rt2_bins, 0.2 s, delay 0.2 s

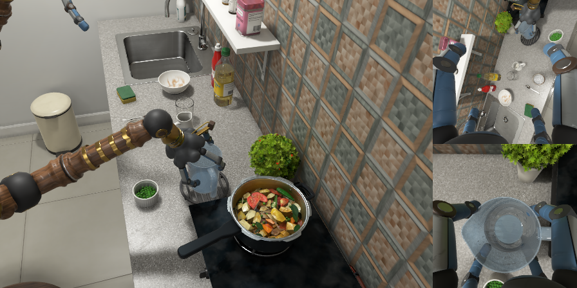R 822 175 964, 51 15 -85, -52 -73 -44, 126, tips 0 -77 179, 67 5 178, 0 69 179, -64 4 178. L 578 546 1367, 65 -31 -69, -51 -85 -11, 195, tips 0 110 179, 110 0 179, 0 -110 179, -110 0 179. Camera 589 -645 1876, 23 68 -69, 96 -28 4

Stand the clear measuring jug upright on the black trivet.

0 128 128 122 128 128 128 110 128 128 128 128 128 128 128 128 128 128 128 128 128 128 128 128 128 128 0 128 128 128 128 128 128 128 128 128 128 128 128
